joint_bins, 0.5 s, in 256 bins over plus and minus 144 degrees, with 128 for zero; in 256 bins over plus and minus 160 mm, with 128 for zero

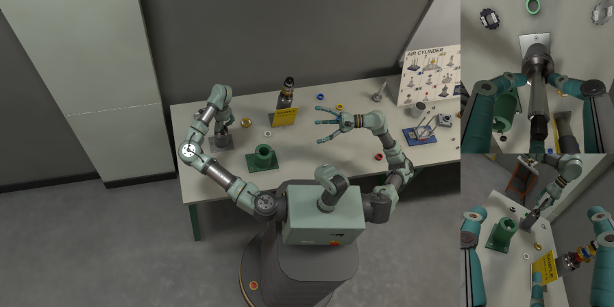R joints 51 36 -27 117 -91 74 -144, 443 -35 1121, 2 98 -19, 99 0 11, 142, tips 0 -82 147, 71 41 147, -71 41 147. L joints 92 57 -77 90 -137 132 20, 508 389 1001, 0 0 -100, 81 58 0, 35, tips 0 26 146, 21 -12 146, -22 -13 146. Torso joints 331. Base. Camera -536 380 2692, 47 -2 -88, 0 -100 2

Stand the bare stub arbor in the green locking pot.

128 128 128 128 128 128 128 255 128 128 128 128 128 128 128 128 128 128 128 128 128 128 128 128 47 128 122 128 123 131 128 135 131 127 128 128 128 128
